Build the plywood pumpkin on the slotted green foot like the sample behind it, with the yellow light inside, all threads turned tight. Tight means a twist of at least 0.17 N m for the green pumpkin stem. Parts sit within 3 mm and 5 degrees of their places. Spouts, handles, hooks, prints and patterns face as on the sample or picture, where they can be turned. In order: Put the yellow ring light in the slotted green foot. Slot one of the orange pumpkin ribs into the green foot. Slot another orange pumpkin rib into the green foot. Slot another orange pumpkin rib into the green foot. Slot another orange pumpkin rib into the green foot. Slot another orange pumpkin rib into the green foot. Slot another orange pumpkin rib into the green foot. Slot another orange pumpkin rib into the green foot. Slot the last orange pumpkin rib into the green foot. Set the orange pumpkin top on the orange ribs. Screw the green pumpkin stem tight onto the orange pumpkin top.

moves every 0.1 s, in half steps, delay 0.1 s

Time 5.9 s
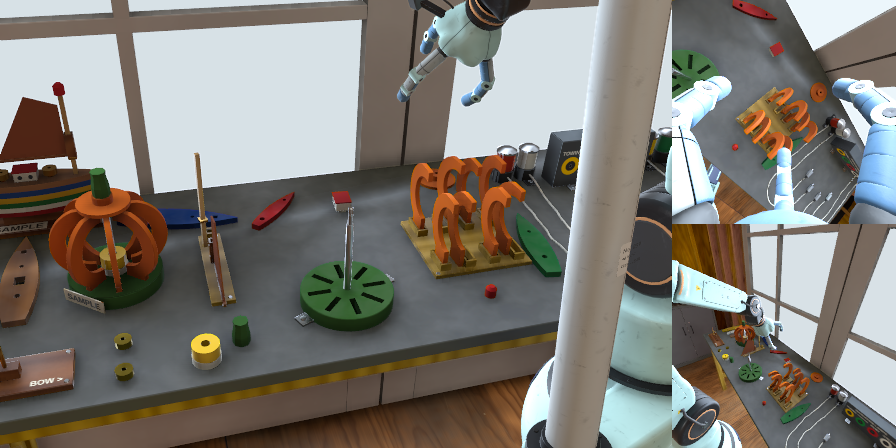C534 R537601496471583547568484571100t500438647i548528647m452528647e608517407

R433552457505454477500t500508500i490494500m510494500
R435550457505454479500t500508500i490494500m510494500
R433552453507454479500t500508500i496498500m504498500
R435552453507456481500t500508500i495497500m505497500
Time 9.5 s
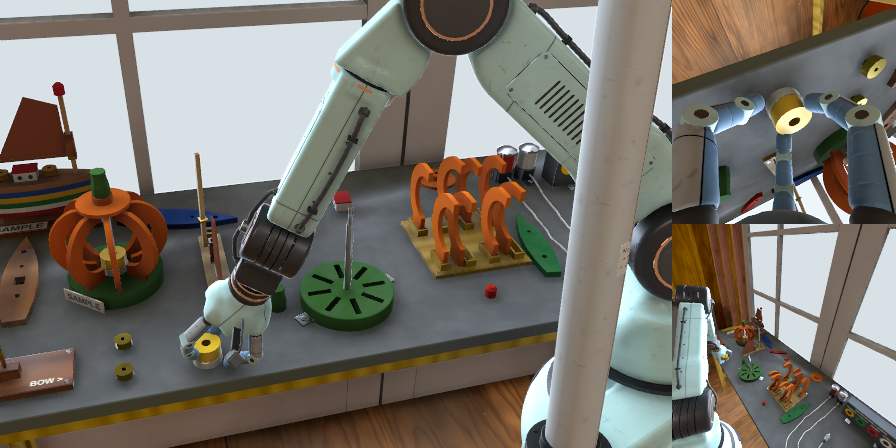C534 R460678435459589520420455540044t500471647i526515647m474515647e531549425

R500506500t500505500m500501499
Rt500505500
R500504500t500505500
Rt500505500m499500500
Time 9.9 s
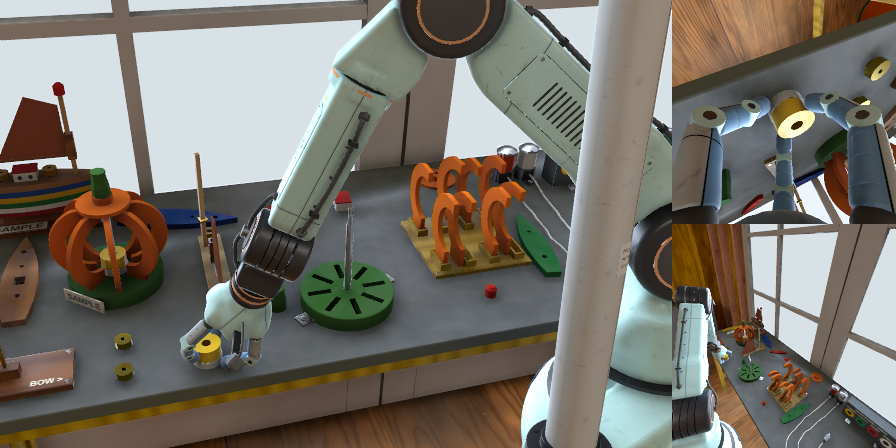C534 R460679435459589520420455540041t500477647i527516647m473516646e530549425

Rt500505500
Rt500505500
Rt500505500
Rt500501500i498498499
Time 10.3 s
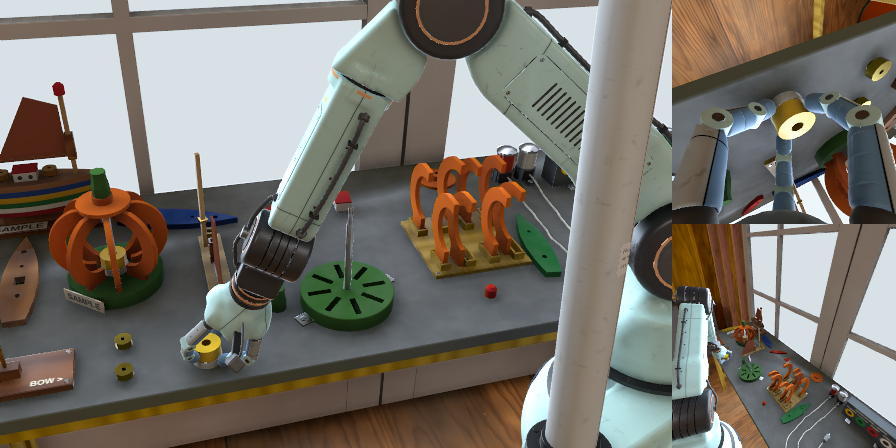C534 R460679435459589520420455540037t500483647i527516647m472516646e530549425

Rt500503498i494496498m505497499
Rt500504497i492495497m507496498
Rt500503498i494497498
Rt500504498i493497498m507497498
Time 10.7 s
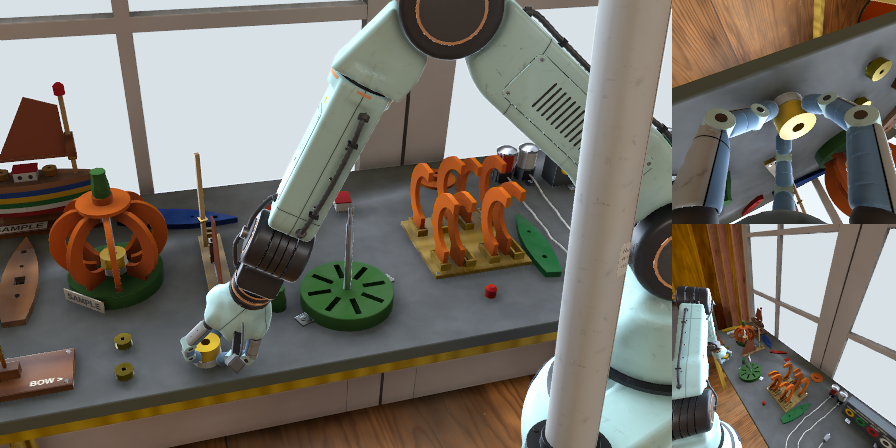C534 R460680435460589520420455540033t500485646i524514646m473515646e530549425

Ri492496497m508496497
Rt500505498m509496497
hold
hold
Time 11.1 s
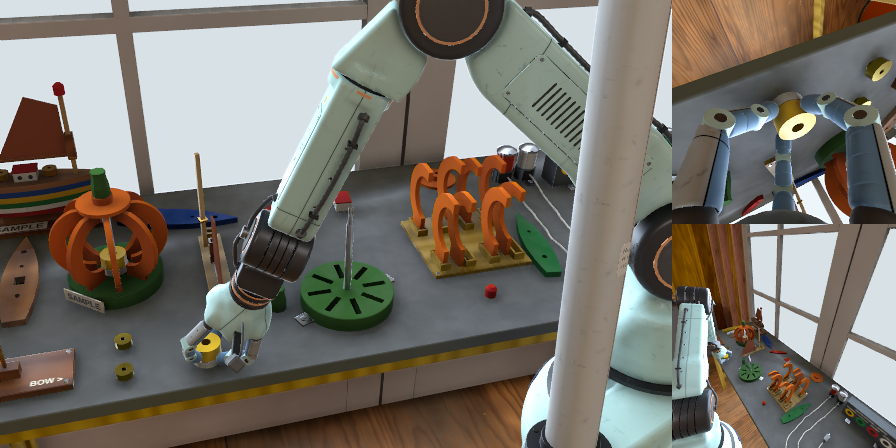C534 R460680435460589520420455540032t500485645i524513646m474514646e530549425

R500488500i491496497m509496497
R500472500
R505450505t500505498m510496497
R510430511500496500500i490496497
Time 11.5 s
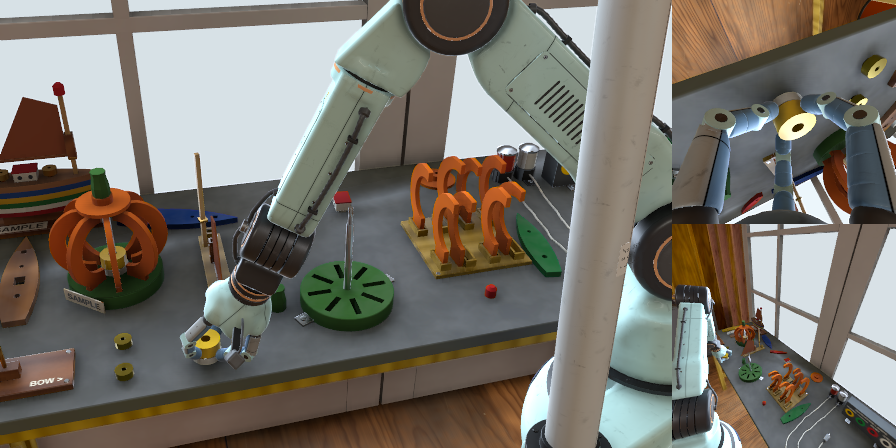C534 R460676435460589520420455540032t500485646i524513646m474514646e534546425

R523410521500490500500
R537404531500488498500t500506497i489495496m511495496
R548404538500488498500t500507497m512495496
R554408537500486498500t500506497i488495496
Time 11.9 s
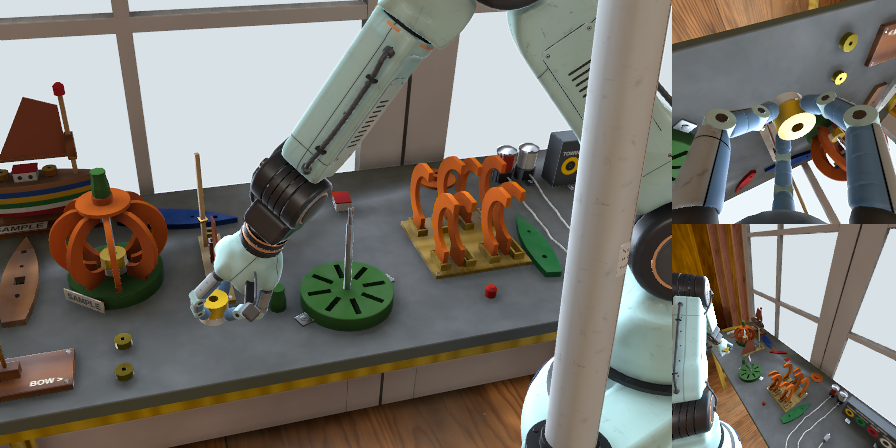C534 R466656440459589517417455534031t500486645i524513646m474514646e551532428

R558410540500486498500
R563412545500486498500
R566422549500484498500
R568432553500482498500
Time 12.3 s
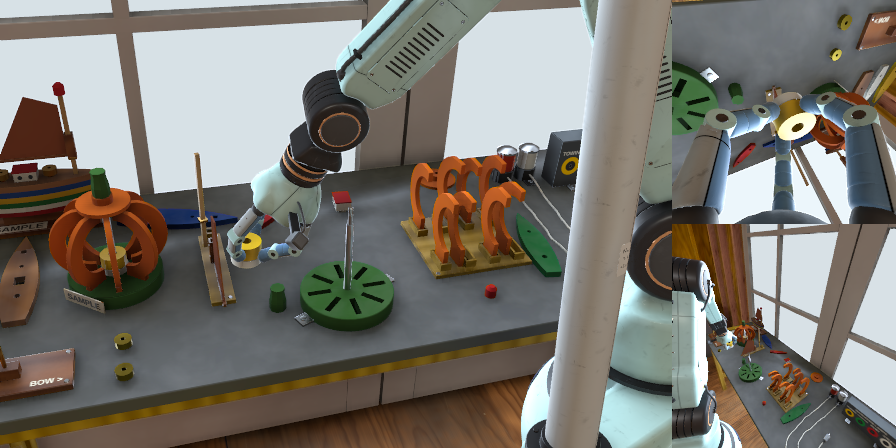C534 R480637448458590512414456525031t500487645i524513646m474514646e572522428

R573446558500482498500
R580462561502480498500
R584482561502478500500t500505498
R586496562500478500500i488496495
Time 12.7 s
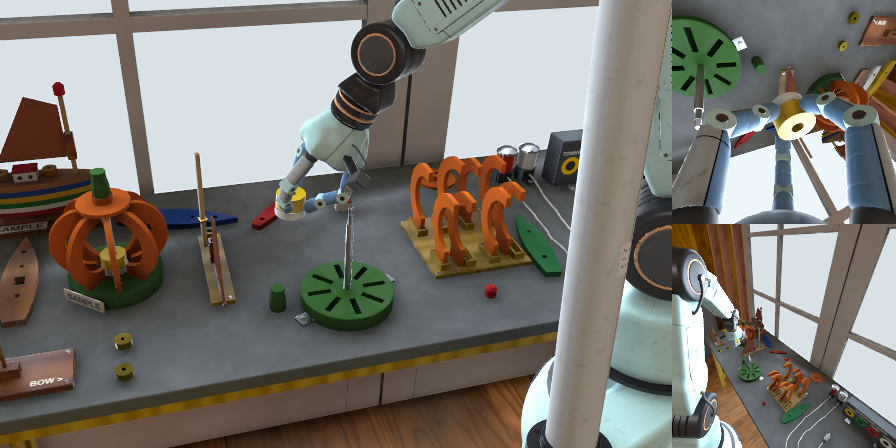C534 R498626461456590505411456511031t500487645i524513646m474514646e587518426

R581512557500480500500
R567522545502482500500
R547526530502488498500m513496496
R525522517502494498500
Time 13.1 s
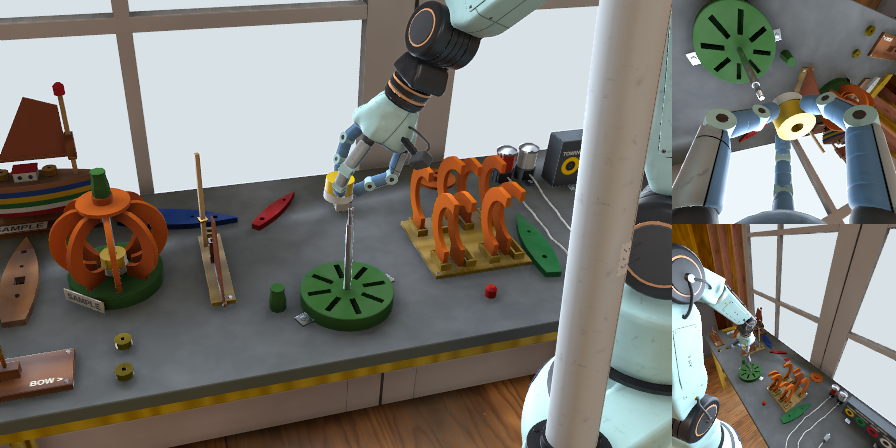C534 R512629470455589500411455500031t500486645i524513646m474514646e590518426

R509514507
R502506502
hold
hold
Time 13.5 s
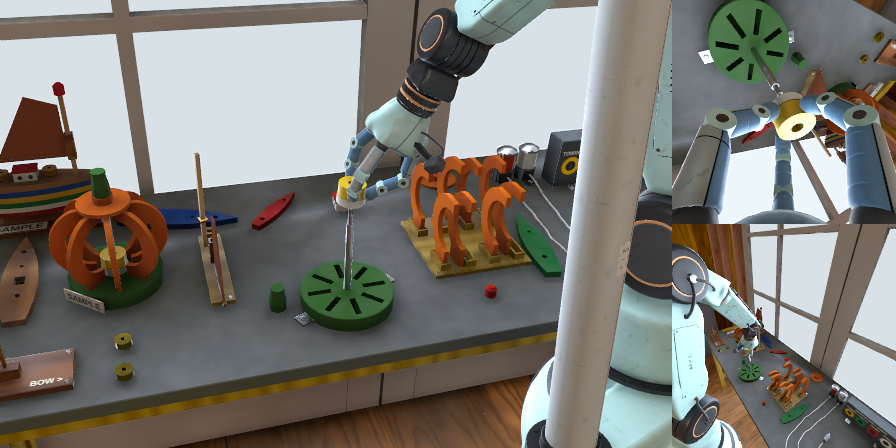C534 R514632472456590500410456498031t500487645i524513646m474514646e589518427

R500500498501500492500
R497502496500500488500
R498506498501500490500
R498510500
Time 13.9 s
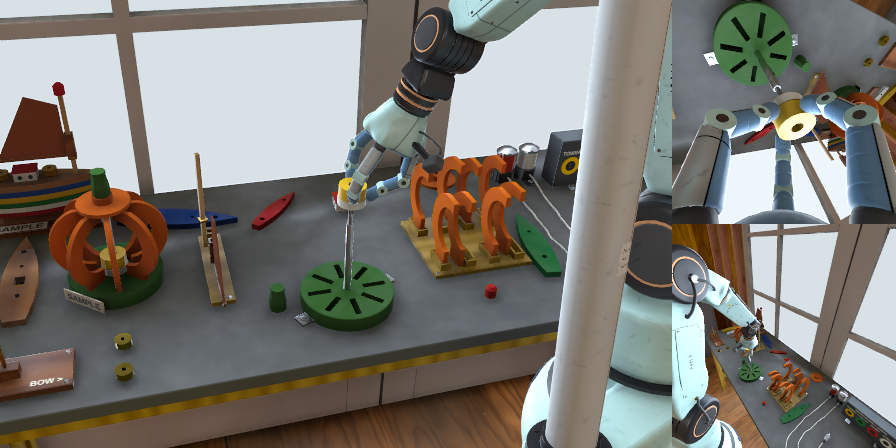C534 R514632471462592500408462498031t500487645i524513646m474514646e588519428

R500520500i487496496
R500534500
R500552500
R500568500t500504498i487496495m513497496
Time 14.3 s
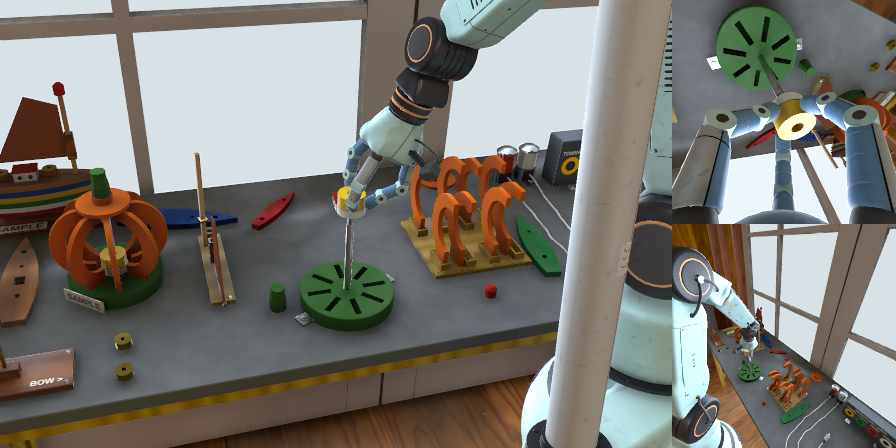C534 R514638471462593500407462498031t500487645i524513646m474514646e584520432

R500578500
R500578500
R502578500m513496496
R500576500
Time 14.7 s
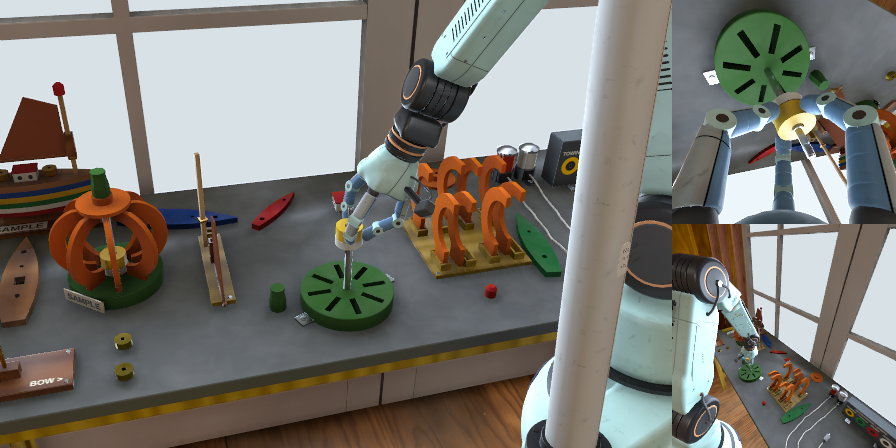C534 R513657471462592500408462498031t500487645i524513646m474514646e573525441

R500572500
R502566500
R502548500
R500532500
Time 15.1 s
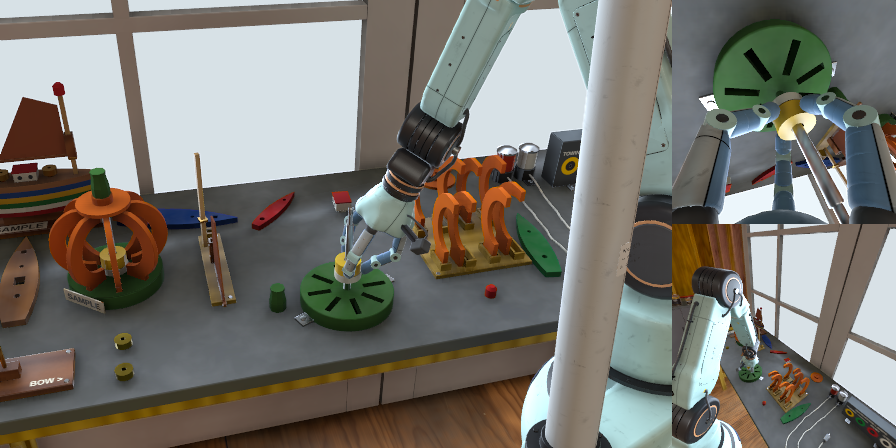C534 R513670471462592500408462498031t500487645i524513646m474514646e564533450

R500520500
R500512500
hold
Rm514496495
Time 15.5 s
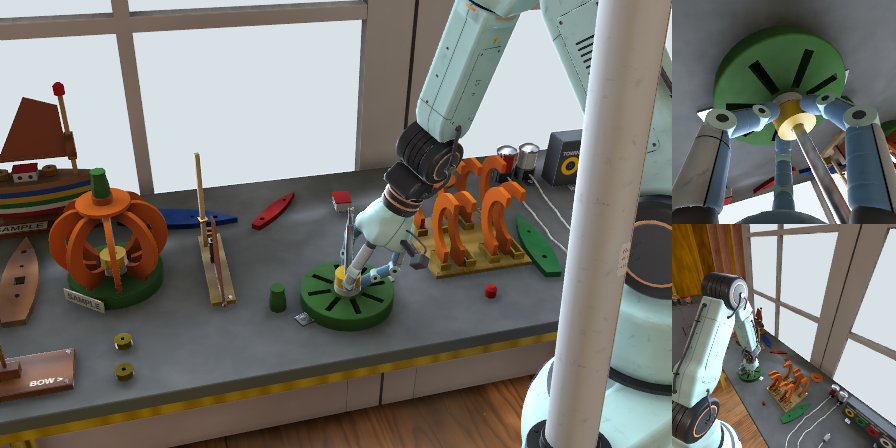C534 R513673471462592500408462498031t500487645i524513646m474514646e562535452

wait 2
Rt500502499i493498498m507498498
Rt500501500i499500500m500500501
Rt500498500i502501500m498501500
Rt500496500i503502500m497502500
Rt500482501i509505500m491505500
Rt500481501i510506500m490506500
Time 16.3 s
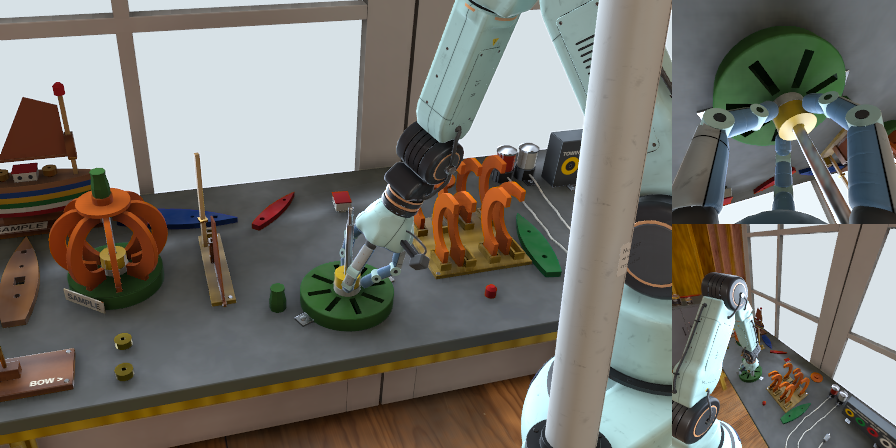C534 R513673471462592500408462498041t500480646i528515646m470516646e562535452

Ri505503500m495504500
Rt500493500i499500500m501500500
Rt500494501m506497500
Rt500493501
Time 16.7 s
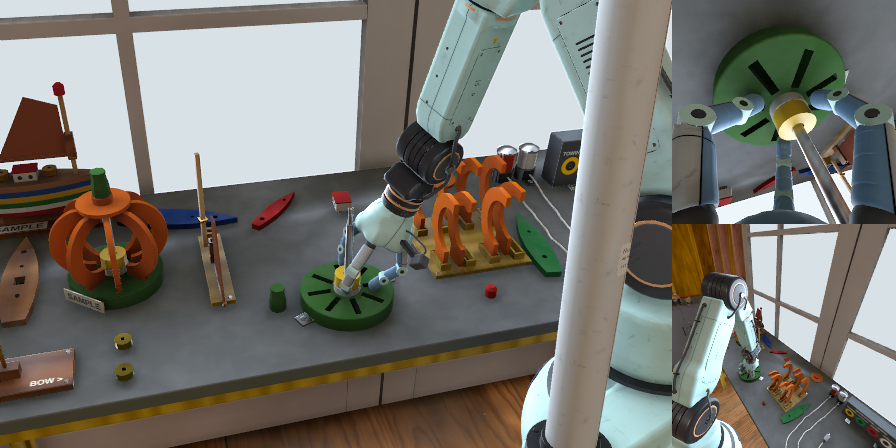C534 R513673471462592500408462498054t500469645i531518646m467518646e562534452

hold
Rt500492502
R500502500
Rt500492502
hold
R502496500t500491502
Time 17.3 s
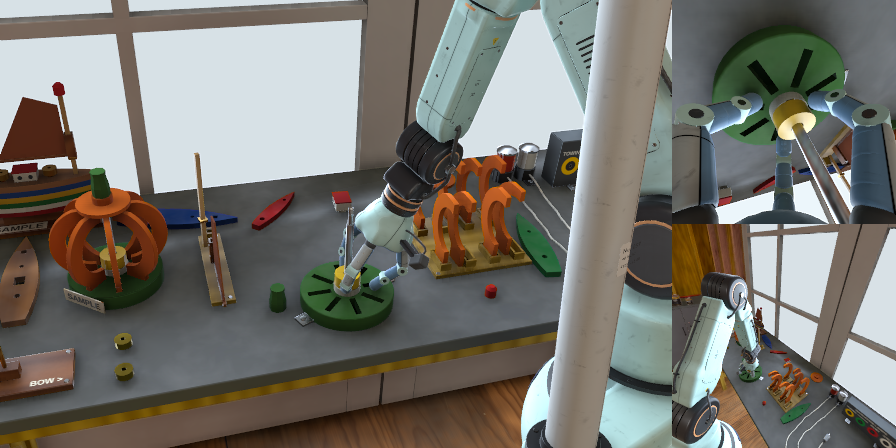C534 R513673471462592500408462498053t500467645i531518646m470517646e562534452

R506482501
R510462501t500493502
R514440500t500502500
R523432503t500513499i490495500m510495500
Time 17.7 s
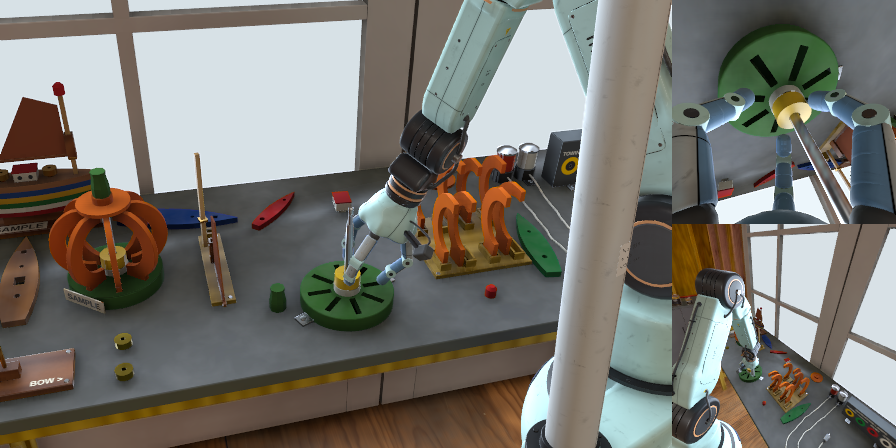C534 R515665471462592500408462498058t500459648i531518646m470517646e568529447

R529432508t500514499
R545436516497496496500t500514499i490494500m510494500
R567434531497492490500t500503499i498498499m502499499
R579432545495486482500t500506498i494496498m506496498
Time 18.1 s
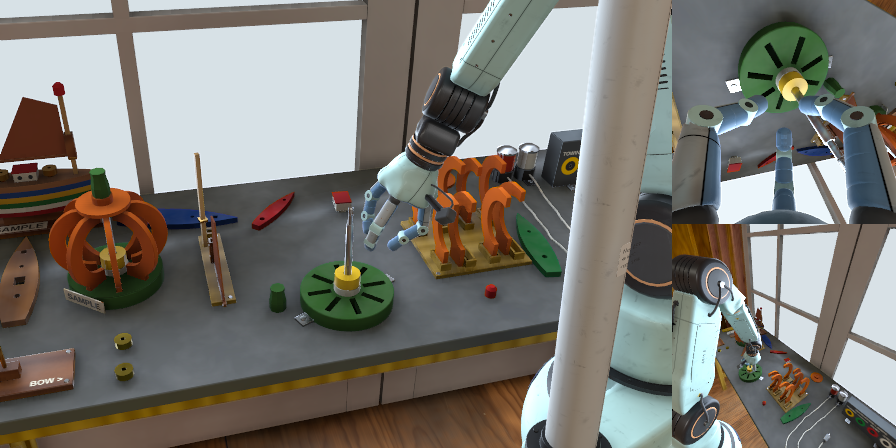C534 R528649476466594497406465495033t500474646i521512646m480512646e581522437

R581432557494480471500t500501500i499500500m501500500
R583446571491474463500t500505499i495497499m505497499
R586466580491472463500t500506498i492496497m508496497
R582490579489476467500t500499500i500500501m500500501
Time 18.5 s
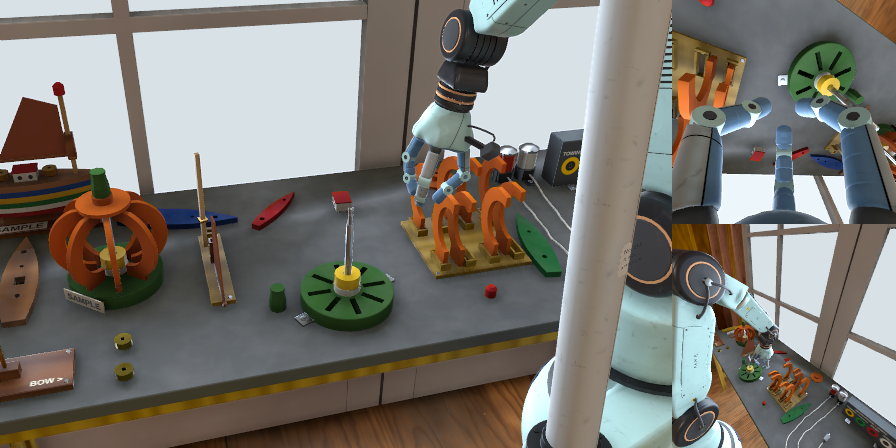C534 R545639488487598488403485481022t500479645i516509645m484509645e585521438

R573508574490478471500t500502500i497498499m503498499
R552520555491482479500t500498502i502501502m497501502
R529524534494490487500t500503500i496498499m503498499
R510520515497496492500t500499501i501501501m499501501
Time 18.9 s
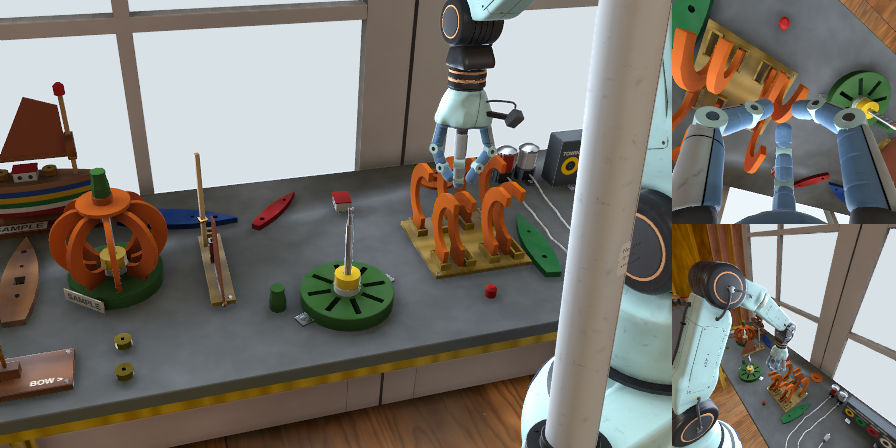C534 R557642500505598481405499470019t500480646i514508645m486508645e581526449

R503510506i503502502m497502502
Rt500499501i504502502m496502502
hold
hold
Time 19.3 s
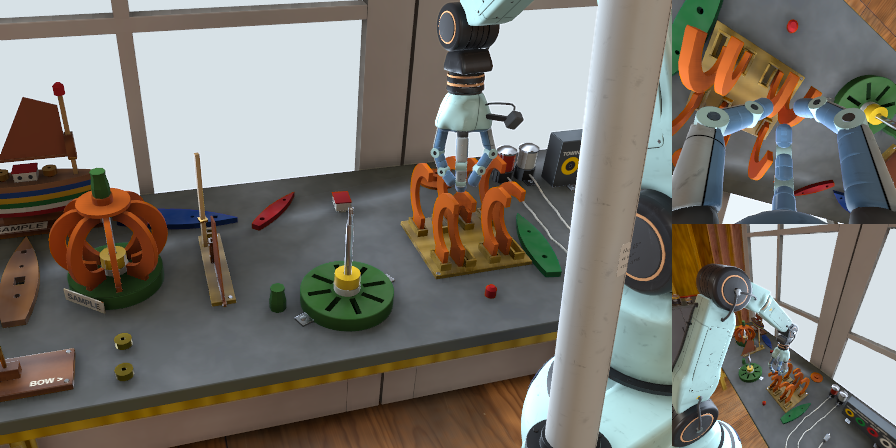C534 R558643500506598481405500470025t500479647i517510647m482510647e581527451

R502514498
R501528496502500500500
R502532498
R502528500t500505500i495497500m505497500
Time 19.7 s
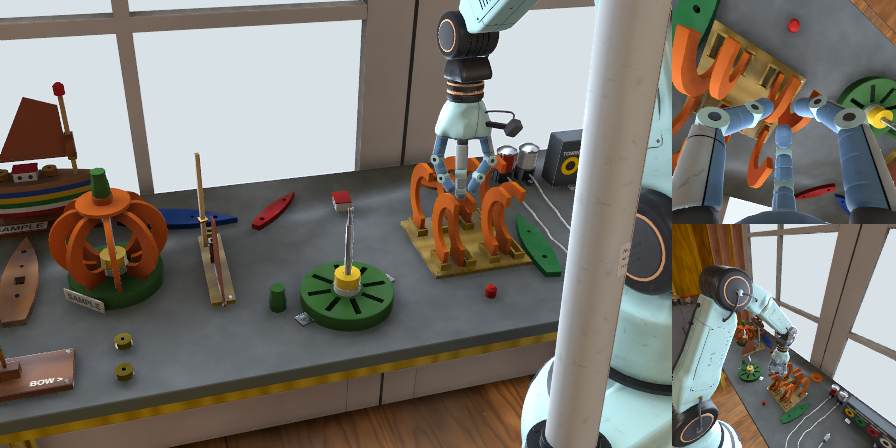C534 R558648500506598482405500470025t500479647i518510647m482510647e580528453

R502520500
R500512500t500505500i495497500m505497500
Rt500505500i495497500m505497500
Rt500501500i495497500m505497500
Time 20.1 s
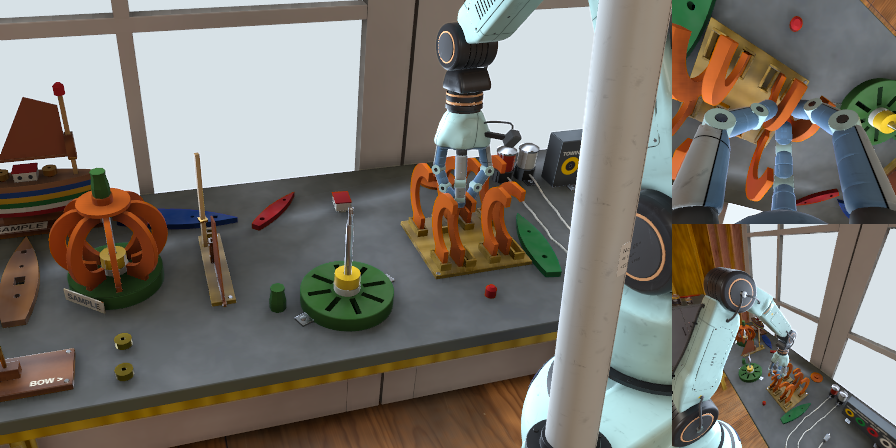C534 R558651500506598482405500470014t500484647i513507647m487507647e579529454

Ri494497499m501500499
Ri493496499
Ri494496499
Rt500502499i498498498m501499499
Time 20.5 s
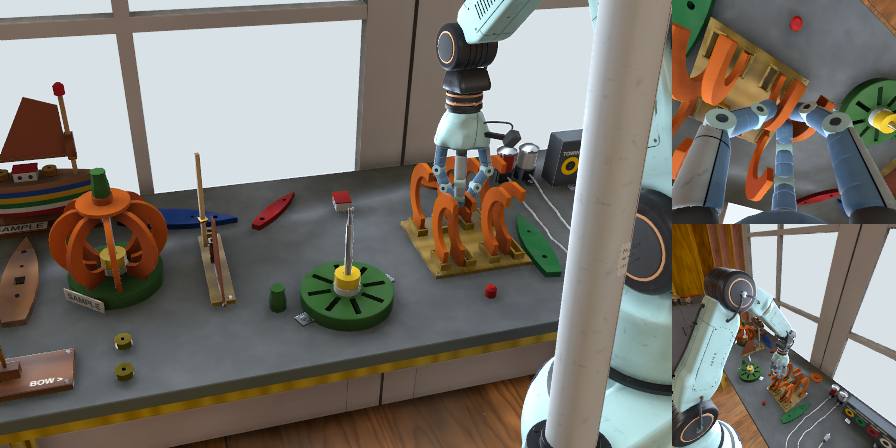C534 R558651500506598482405500470011t500483647i508506648m488507646e579529454

Rt500515493i484490488m516490491
Rt500526484i471482474m529483477
R500498500t500533477i465477463m534480467
R500488500i467478465m531480469
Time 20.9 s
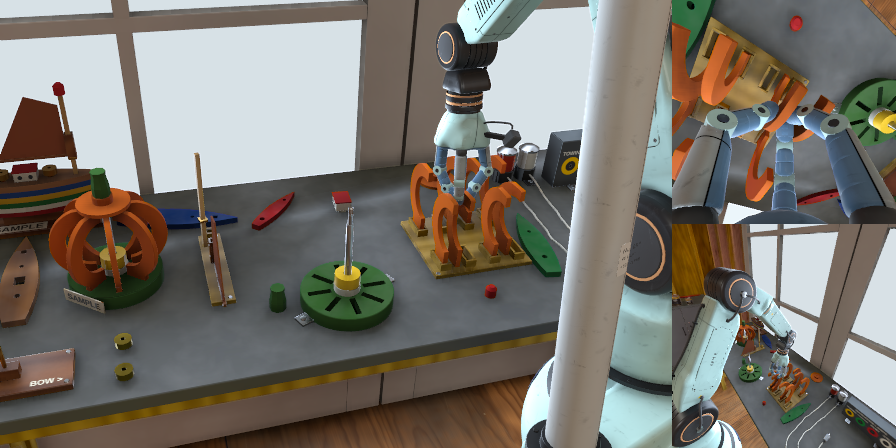C534 R558650500506598482405500470003t500487646i504505645m494505644e579529454

R502478500t500530479i467478465m532480469
R501470496502506500500
R502468488502518500500
R504468473506540497500
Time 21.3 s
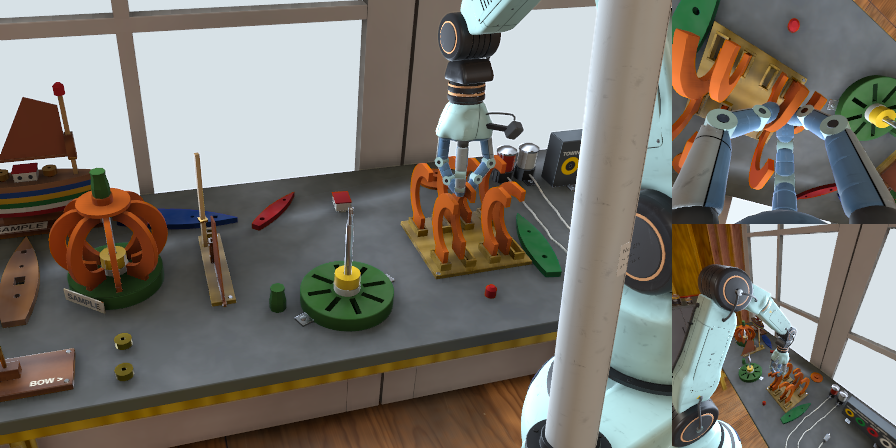C534 R558644498504598483402501479003t500487645i504506645m494505644e581526450

R504472461510560497500
R501476451510574497500
R498480448510580497500
R490486447510584497500
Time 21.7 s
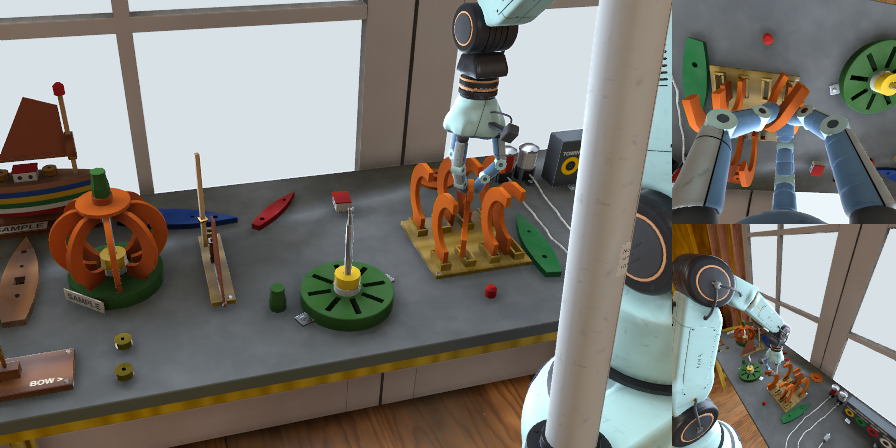C534 R558640489500599489404503527003t500487645i504506645m494505644e587521437

R482492448508582499500
R465492453507584503500
R450492461505586505500
R441492468503584506500
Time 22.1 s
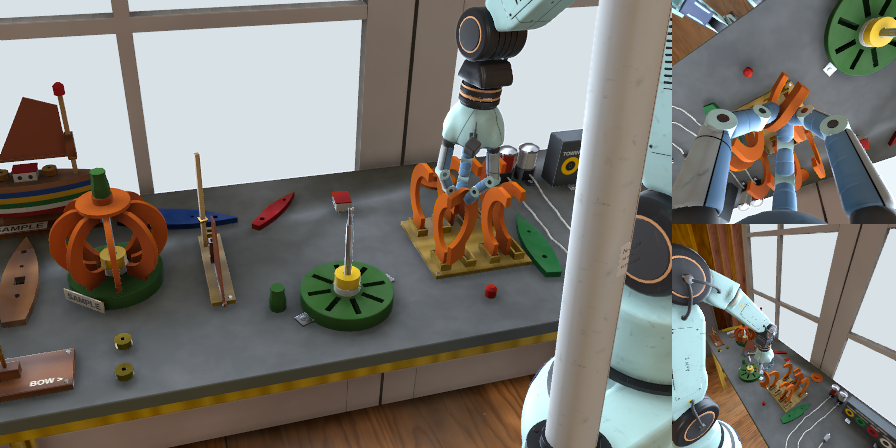C534 R549638479493600497444499583003t500487645i504506645m494505644e590518428

R437494471501584506500
R439500470501580508500
R439506470501578510500
R437512469499578510500
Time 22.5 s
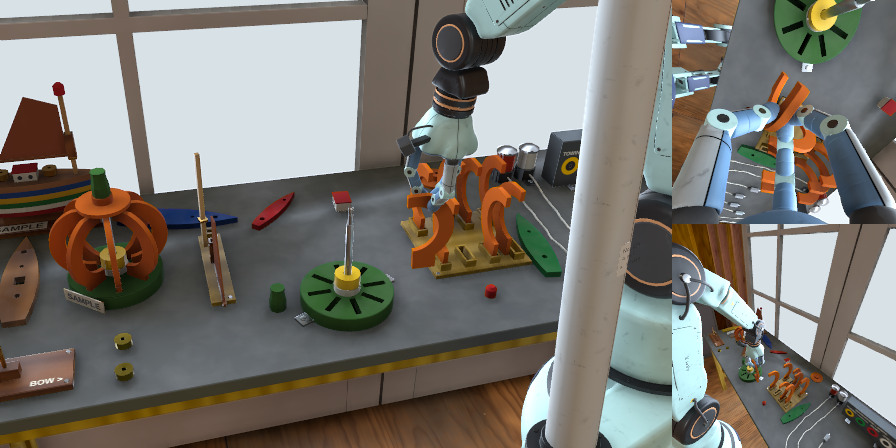C534 R537638473489599504494496600003t500487645i504506645m494505644e591518426

R439518466498574512500
R441524468498568512500
R450524473497558510500
R467522483497536508500
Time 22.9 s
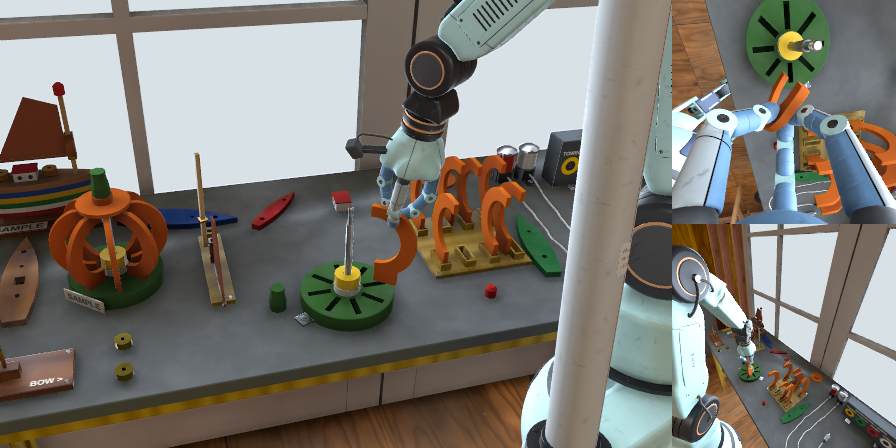C534 R525642467484598509542498591003t500487645i504506645m494505644e586519428

R483520492499518506500
hold
hold
hold
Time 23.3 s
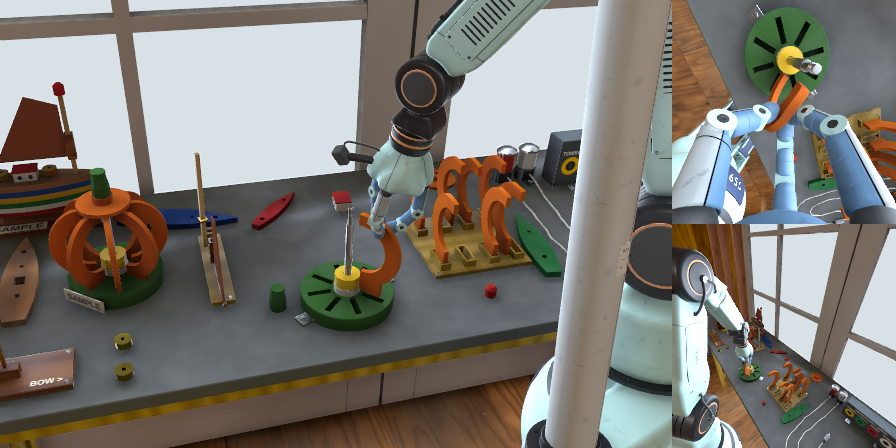C534 R522645466482598510549500587003t500487645i504506645m494505644e583520430

R500500498
hold
R500500500
hold
R504502499500496500500
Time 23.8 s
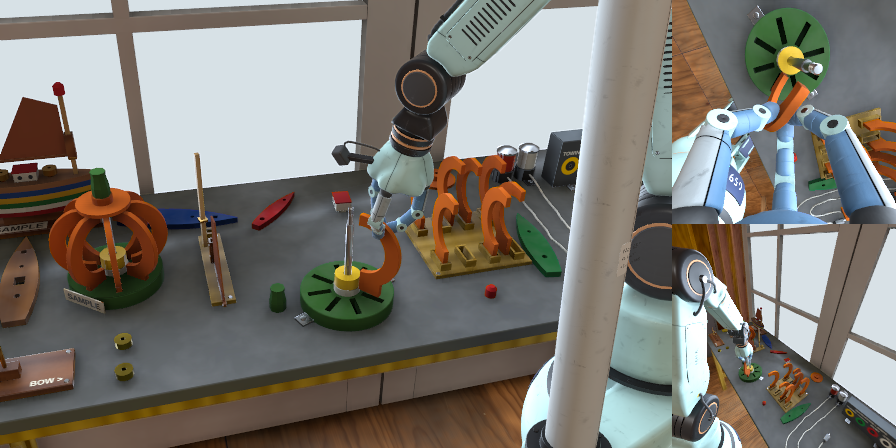C534 R522645466482598510549500587003t500487645i504506645m494505644e583520430

R506504497500492500500
R507506495500490500500
R506508497
R502510500
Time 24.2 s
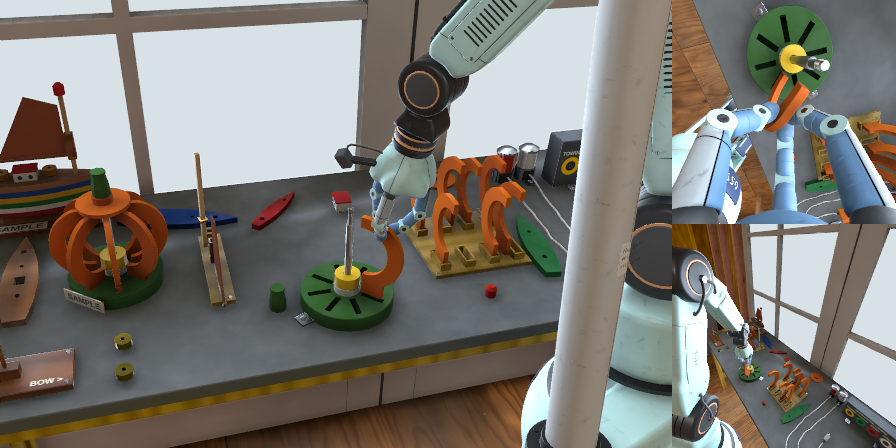C534 R524646465482598509544500590003t500487645i504506645m494505644e583520430

R498510500500498498500
R496510501497498496500
R494510503497500496500
R495510505497500496500
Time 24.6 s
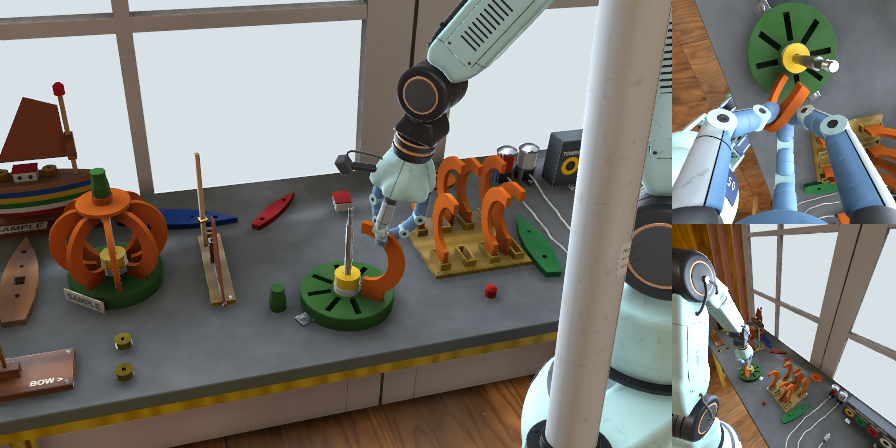C534 R523648466484598508543500590003t500487645i504506645m494505644e581520431

R496512503497500496500
R498512500
R498512500
R500512500
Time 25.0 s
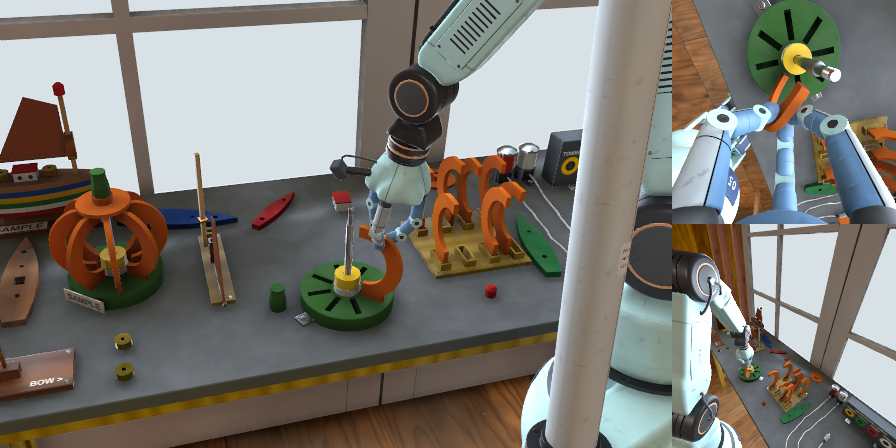C534 R522650466485599507543500590003t500487645i504506645m494505644e578521433

R500510500
R500506500
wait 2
R500504500t500520488i476484479m523486481
R500502502t500505498i494496497m506496497
Rt500498500i501501500m499501500
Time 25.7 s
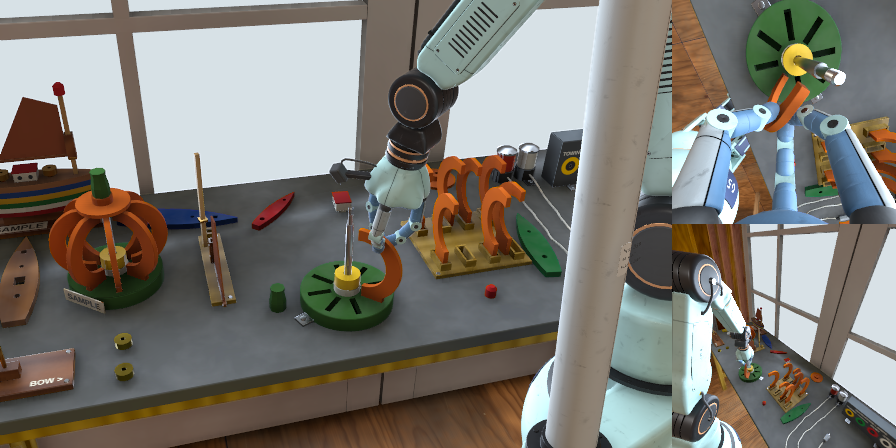C534 R522651466485599507543500590003t500487645i504506645m494505644e578522433

R500502500t500497500i503502500m497502500
Rt500494500i507504500m494503500
Rt500491500i512505500m491504501
Ri512504501m491504502
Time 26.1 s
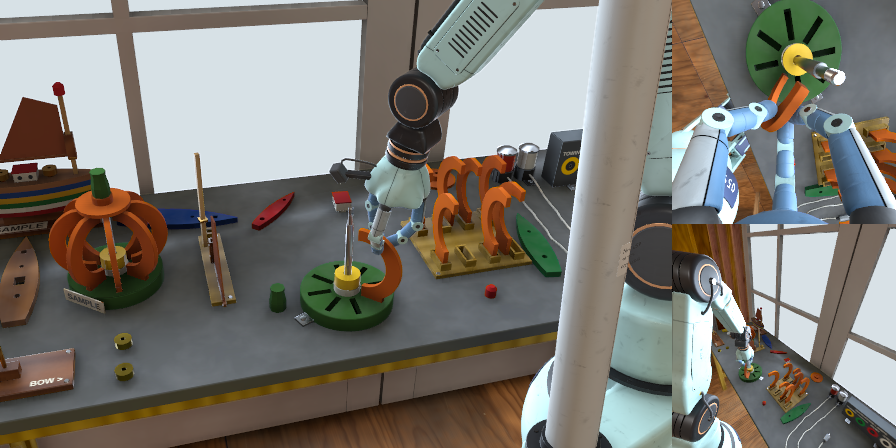C534 R522651466485599507543500590014t500481646i509509646m489508644e578522434

Rt500498501i508502501
R500498500i504500501m496501501
R502488500
R506474501i501500500
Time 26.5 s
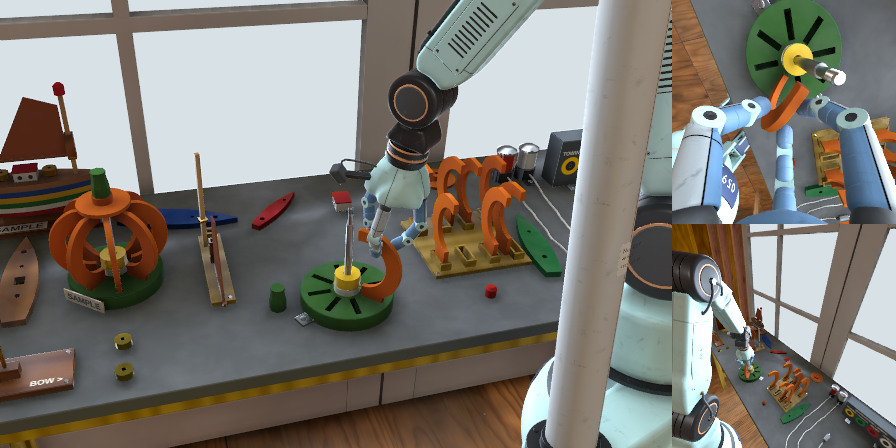C534 R523651466485599507543500590028t500477647i519511647m481511646e578521433

R511462505500504498500i501500500
R518454512498510498500
R533448530495524497500
R547446546493536495500
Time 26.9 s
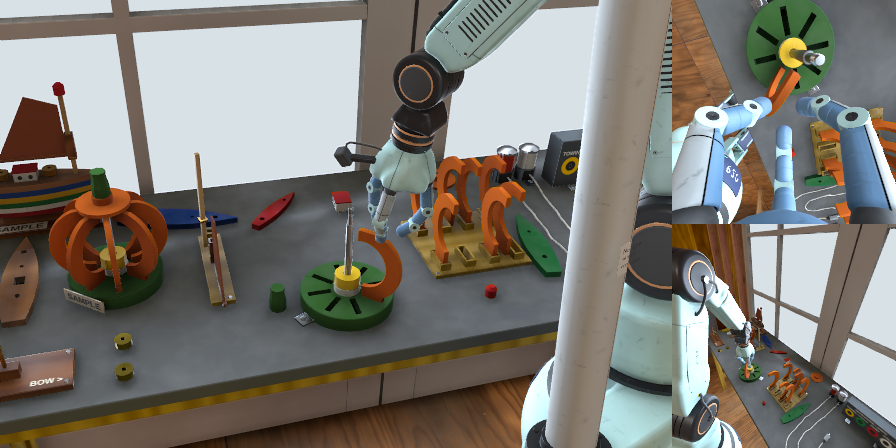C534 R526642468486599506548501588029t500477647i519511647m481511646e586519429

R562454564491550493500
R571472575491560491500
R577496582491564491500
R572518580492560489500
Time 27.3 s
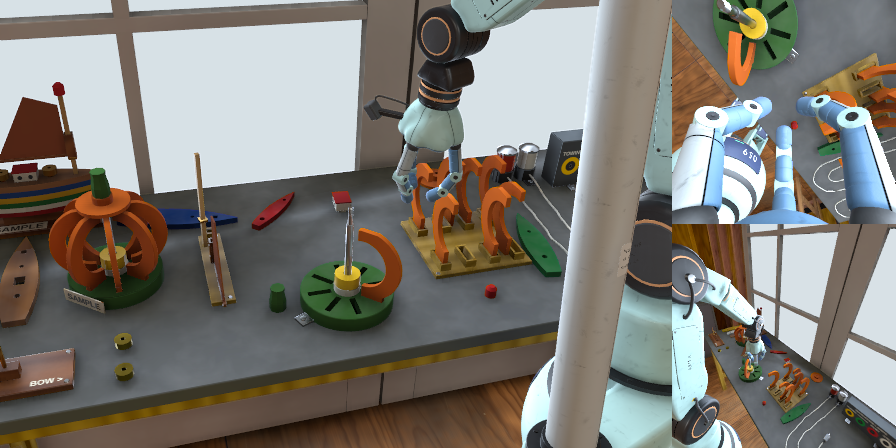C534 R540634482493600503578504562029t500477647i519511647m481511646e589519429

R565530571494554489500
R553536557497544490500
R536534537499528494500
R517526518500514498500
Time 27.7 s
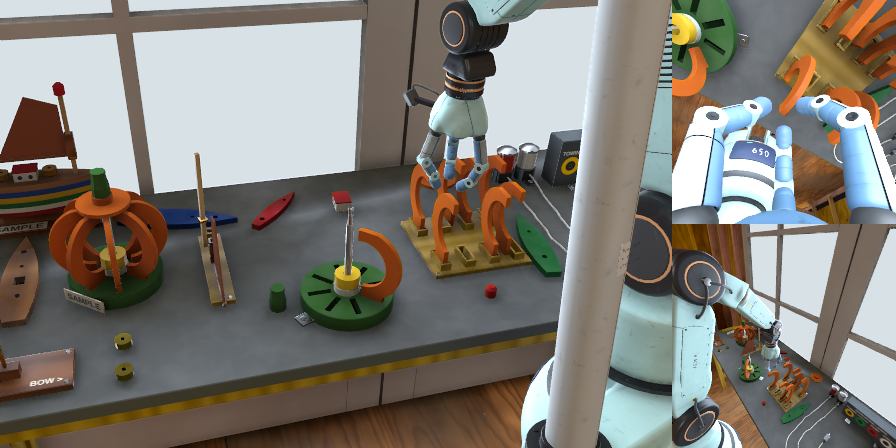C534 R553640495499600500595501530029t500477647i519511647m481511646e585521438

R505514505
R502506502502502498500
hold
hold
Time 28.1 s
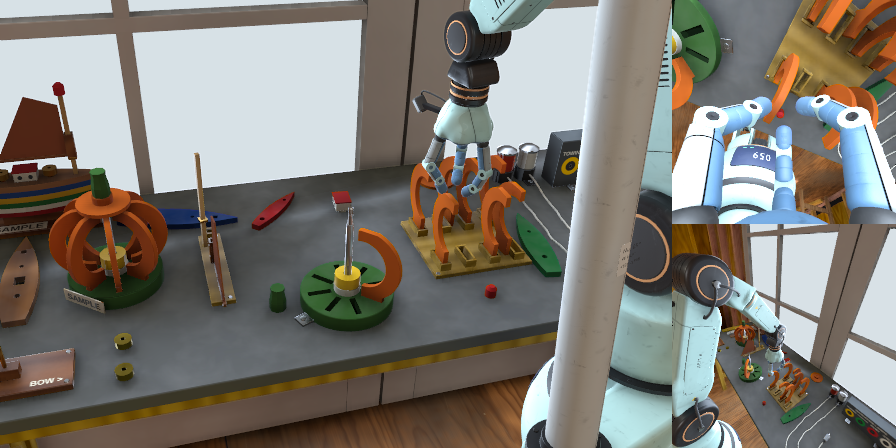C534 R555643497500600500596500526029t500477647i519511647m481511646e584522440

R498514498t500506500i496498500m504498500
R495526497500498502500
R496530499t500506500i495497500m504498500
R500528500500500500500t500506500i495497500m504498500
